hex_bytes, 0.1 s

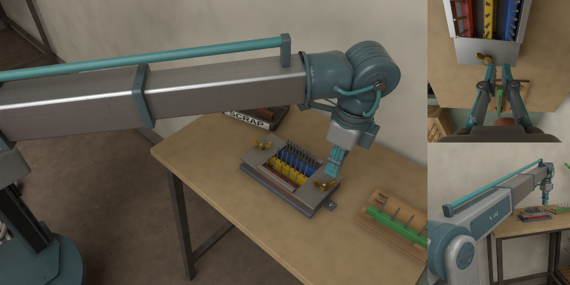R 235 517 443, 0 100 0, 63 0 78, 9. Base. Camera 609, -2 71 71, 100 2 0

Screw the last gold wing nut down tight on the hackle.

8087CC819801800726B4A800800800
